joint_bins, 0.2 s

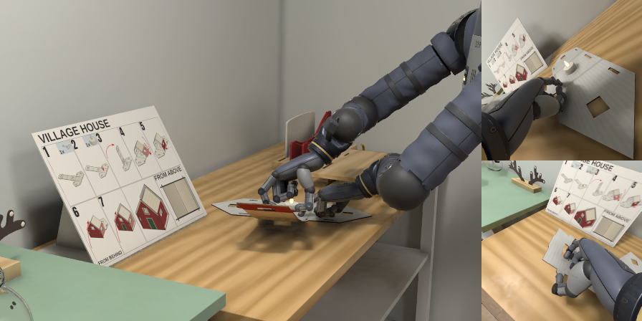R joints 52 9 -80 98 14 -78 101, 503 123 93, 7 40 -91, 99 -15 0, 22, tips 17 23 107, 16 75 107, 6 45 63, -10 42 56, -22 42 51. L joints 41 6 -99 96 -14 -83 92, 414 -114 -10, 29 -6 -96, -94 19 -30, 0, tips 33 -78 95, 29 -110 121, 5 -40 64, -10 -38 59, -22 -37 55. Torso joints 678. Base. Camera 481 1485 520, 8 -97 -23, -100 -9 0

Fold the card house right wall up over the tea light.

123 149 140 155 127 143 137 18 128 128 128 128 128 128 128 128 128 128 128 128 128 128 128 128 128 128 128 128 128 128 0 128 128 128 128 128 128 128 128 128 128 128 128 128 128 128 128 128 128 128
